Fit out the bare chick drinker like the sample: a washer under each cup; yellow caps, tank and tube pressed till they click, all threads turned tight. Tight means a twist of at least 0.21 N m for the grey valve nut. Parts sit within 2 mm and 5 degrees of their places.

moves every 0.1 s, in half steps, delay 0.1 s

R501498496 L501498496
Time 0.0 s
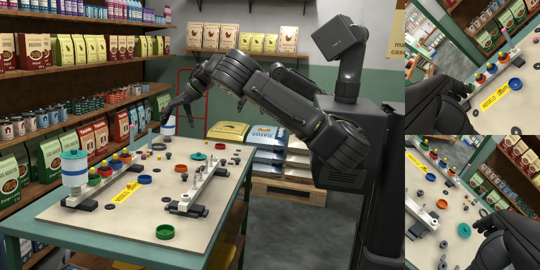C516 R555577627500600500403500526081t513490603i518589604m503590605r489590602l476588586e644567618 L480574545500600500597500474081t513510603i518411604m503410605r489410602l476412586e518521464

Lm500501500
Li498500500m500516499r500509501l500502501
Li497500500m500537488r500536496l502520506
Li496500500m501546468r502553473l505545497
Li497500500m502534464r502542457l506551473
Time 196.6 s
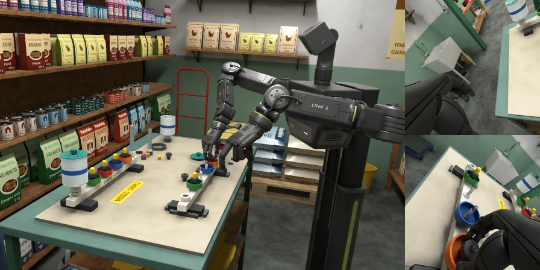C516 R515623601501600502453503412035t513515605i520563605m506564605r492534555l482532549e537542685 L524582472500600500591500541069t513502605i520420605m505420605r492467555l482467550e620548469

R494496498495418502500e497550514
R497498501496402500500e492604521
R503498503498380499500
R504498506496360499500
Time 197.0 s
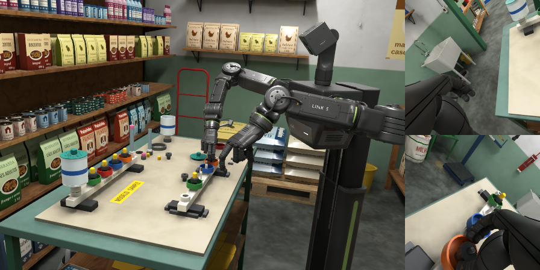C516 R514623600499600502501502400035t513515605i520563605m506564605r492533556l482533550e536552686 L524582472500600500591500541069t513502605i520420605m505420605r492467555l482467550e620549469

R507496503496352499500e461556429
R507496498494382498500e465528429
R505496498496428499500
hold
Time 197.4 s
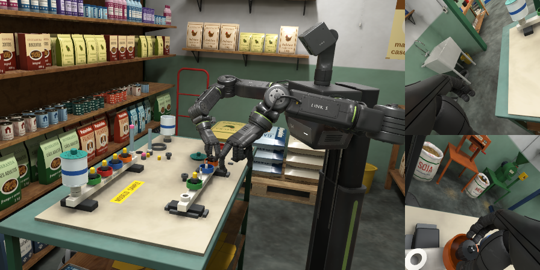C516 R514622600500600500567500426035t513515605i520563605m506564605r492533556l482533550e531559677 L524582472500600500591500541069t513502605i520420605m505420605r492467555l482467550e620549469

hold
hold
hold
Rt500505500i500496500m500496500
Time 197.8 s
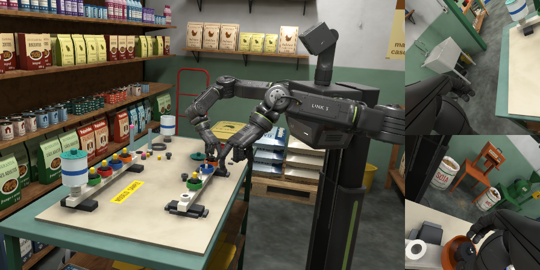C516 R514622600500600499573500431035t513515605i520563605m506564605r492534556l482533550e531559676 L524582472500600500591500541069t513502605i520420605m505420605r492467555l482467550e620549469

R502498501502502501500i500495500m500495500
R502498501t500505500m500495500
Rt500499500i500495500m500495500
Rt500499500i500496500m500495500
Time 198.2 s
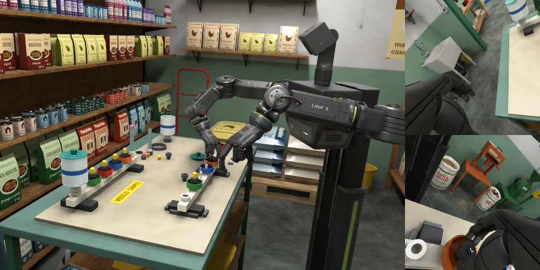C516 R514622600500600500572500431027t513518605i520558605m506558605r492534556l482533550e531559676 L524582472500600500591500541069t513502605i520420605m505420605r492467555l482467550e620549469

R502498501500508500500i500495500m500495500
R501500503500548500500i500495500m500495500
R499500502500592500500i500495500m500495500e527478558
R499500504499624502500t500503500i499500500m500499500
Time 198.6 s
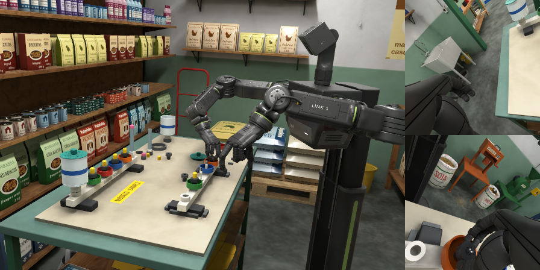C516 R514622600500600501563501423024t513517605i521553605m506553606r492534556l482533550e532558680 L524582472500600500591500541069t513502605i520420605m505420605r492467555l482467550e620549469

R499500504499636502500t501512498i499496499m499496498r500500499l500500499
R499498504497630501500t501520495i498492497m499491496r500500497l500500498e526418527
R501498503496616500500t502522493i498488496m499488494e517432511
R504498501496604500500r500500497l501500498e512478513
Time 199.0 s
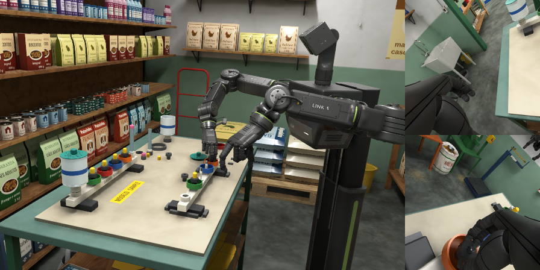C516 R514623600499600503496503400020t513521604i520553605m505554606r492534554l482533548e537547686 L524582472500600500591500541069t513502605i520420605m505420605r492467555l482467550e620548469

R504498501498606499500l501501498e507540522
R501498503497624501500m500488495r500500498
R499496504497644503500i498490496r500500498l500500498
R499496504498656506500e462532438
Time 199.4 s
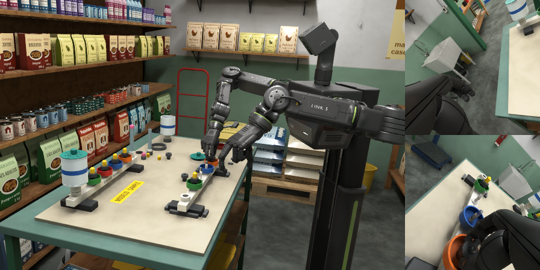C516 R514623600502600503440503420019t511522604i520552605m505555605r492534551l483534546e537554688 L524582472500600500591500541069t513502605i520420605m505420605r492467555l482467550e620549469

R499496502498658506500t503519494m499486494r500500498l500500498e449476388
R500496500499658504500e449420343
R501496503500656504500e467374309
R500496504502656505500r499501499l500501499e492366293
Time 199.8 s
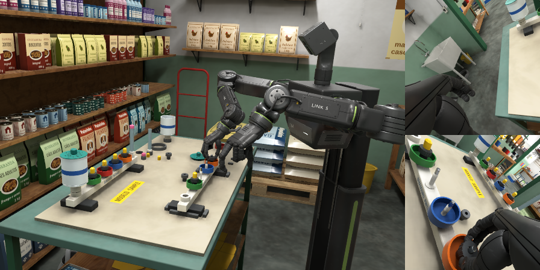C516 R514623600503600499400503495019t512522604i520553605m505555605r492533549l482534544e529546668 L524582472500600500591500541069t513502605i520420605m505420605r492467555l482467550e620549469

R502494505505640504500e510390318
R502494505505612504500e518430365
R502494505503582503500r500501499l500501499e516462410
R502494505502562501500e513482434
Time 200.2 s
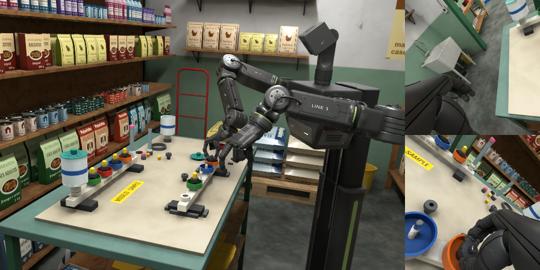C516 R514623601500600500422501563019t512522604i520553605m505555605r491534548l482535543e531532644 L524582471500600500591500541069t513502605i520420605m505420605r492467555l482467550e620549469

R503496503502554501500e511486450
R503496503502552501500e510490457
R503496503502570501500e512490453
R503496503500600500500e516492437
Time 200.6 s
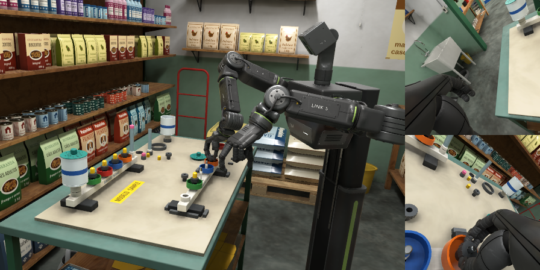C516 R514623601500600500445500584019t513521604i520553605m505554605r492535547l482535543e532530636 L524582472500600500591500541069t513502605i520420605m505420605r492467555l482467550e620549469

R504496501500604500500m500488495r500501499e515496439
R504494501500574500500
hold
hold
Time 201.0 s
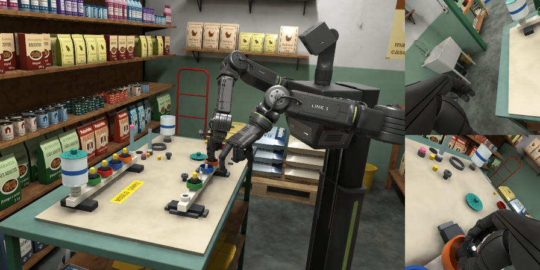C516 R514623601500600501492500600019t513521604i520553605m506554606r492536547l482535543e534529629 L524582472500600500591500541069t513502605i520420605m505420605r492467555l482467550e620548469

hold
hold
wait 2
R504496501t501510497i499495498m499494497e505494493
R504496501499492502500t500501500i500500501m500499500e508488490
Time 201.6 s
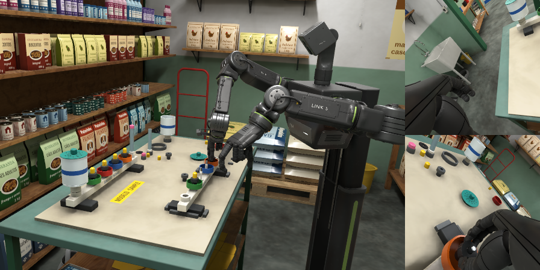C516 R514623601500600501494500600019t513521604i520553605m506554606r492536547l482535543e534529629 L524582472500600500591500541069t513502605i520420605m505420605r492467555l482467550e620548469

R503496503499452502500t500499500i500501500m500501500e516474493
R503496503500406500500t500498500i500501500m500501500
R503498503501368498500i500502499m500502499e508468535
R501500503501352498500t500498500i500502500m500503500e486492580
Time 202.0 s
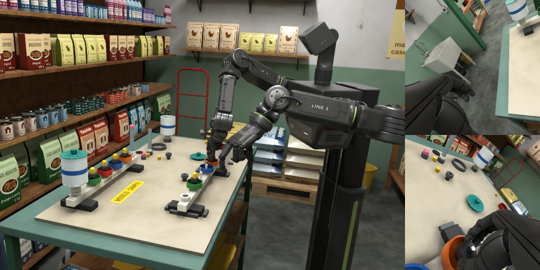C516 R514622601500600500465500594024t513519604i521555605m506556606r492536547l482535543e537524630 L524582472500600500591500541069t513502605i520420605m505420605r492467555l482467550e620549469

R500500500500346500500t499494500i500508500m500508500r500500502l500499503e472514618
R500500500498346499500t500496500m500506500r500499503e476522630
R503500499497344501500t500498500i499505500r500498506l501498505e479542659
R505498498497344501500t500501500r500499503l500499503e487572688
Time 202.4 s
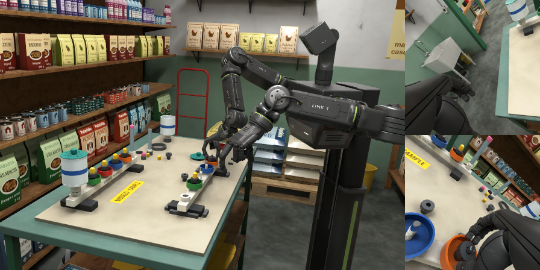C516 R513622601501600501407500536035t513514604i521562605m506563606r492535549l482534545e533526649 L524582472500600500591500541069t513502605i520420605m505420605r492467555l482467550e620548469

R505498498497344501500l500500502e501604708
R502498501497346501500r500500502l500500501e520616698
R500500506499346502500l500500501e533602663
R500500506497348501500l500500501
